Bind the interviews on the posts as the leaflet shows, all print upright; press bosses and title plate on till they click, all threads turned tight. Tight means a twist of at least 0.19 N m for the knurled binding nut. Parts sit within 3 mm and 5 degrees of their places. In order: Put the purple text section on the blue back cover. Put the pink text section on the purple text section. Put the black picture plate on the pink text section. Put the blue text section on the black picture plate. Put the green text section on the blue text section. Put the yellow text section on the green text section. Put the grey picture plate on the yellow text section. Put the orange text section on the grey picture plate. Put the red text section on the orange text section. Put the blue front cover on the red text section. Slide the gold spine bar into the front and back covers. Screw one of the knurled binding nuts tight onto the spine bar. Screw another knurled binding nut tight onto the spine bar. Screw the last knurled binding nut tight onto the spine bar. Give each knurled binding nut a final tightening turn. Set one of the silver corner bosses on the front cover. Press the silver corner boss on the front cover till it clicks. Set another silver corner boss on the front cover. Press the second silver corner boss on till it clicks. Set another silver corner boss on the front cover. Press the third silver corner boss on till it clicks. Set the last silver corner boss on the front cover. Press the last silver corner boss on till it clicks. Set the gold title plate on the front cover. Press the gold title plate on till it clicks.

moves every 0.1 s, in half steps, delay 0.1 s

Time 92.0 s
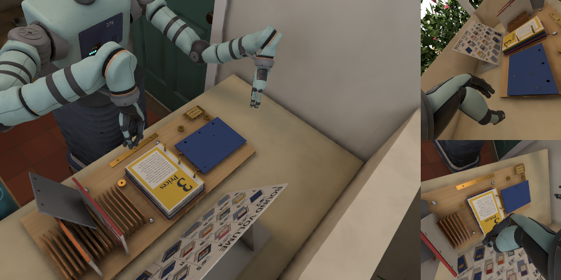C551 R466650363485564424549571551000t512547598i517535601m503542604e395626363 L557672435500600500508500600039t512486604i518435605m504435606e510667491

R559568564466500529500t501503500i501498497m500495498
R557568563466498529500t500497503i502502501m500497499
R554570563467498530500t499489505i503506503m499500500
R554570563467500530500t498489505i501507503
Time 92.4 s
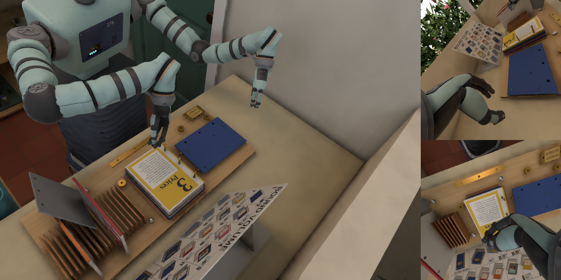C551 R479665376474536411529591528000t513547600i520537601m503542605e419625371 L557672435500600500508500600039t512486604i518435605m504435606e510667491

R554570560467500527500i500504502m500499500e610516593
R543568548474498522500t498491503e587524587
R529560534482498516500t498491503i501502501
R513548519492498509500i501501501
